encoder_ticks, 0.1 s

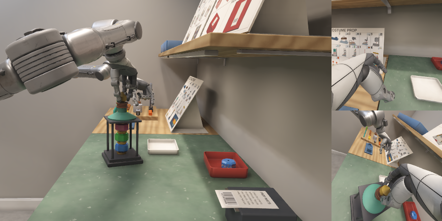R joints 100 71 -70 98 -73 66 -172, 581 -131 227, 1 0 -100, 72 69 1, 27, tips 15 27 134, 26 71 136, 7 71 135, -11 43 71. L joints 88 65 -73 103 75 -50 84, 754 150 162, 7 -53 -84, -99 -12 0, 40, tips 12 -12 134, 16 -89 135, 7 -47 80, -11 -43 71. Torso joints 520. Base. Camera 353 -1077 360, 38 91 -18, 93 -38 3
3186,2852,1250,3160,1214,2799,94,27,15,27,134,26,71,136,7,71,135,-11,43,71,3045,2787,1222,3218,2896,1477,3004,40,12,-12,134,16,-89,135,7,-47,80,-11,-43,71,520,0,0,2048

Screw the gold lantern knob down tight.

3187,2852,1249,3159,1214,2799,94,26,15,26,134,26,70,136,7,66,135,-11,43,71,3045,2787,1222,3218,2896,1477,3004,40,13,-12,134,17,-90,135,7,-47,80,-11,-43,71,520,0,0,2048
